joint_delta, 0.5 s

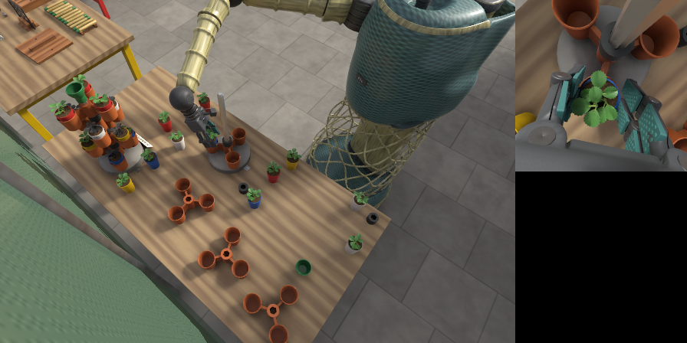R joints 99 36 66 85 120 75 -103, 787 -151 115, -27 21 -94, 59 80 0, 53. Torso joints 578. Base. Camera 958 610 1129, -23 -45 -86, -89 46 0

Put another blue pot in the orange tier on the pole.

R501499499501497500503510 B500500500
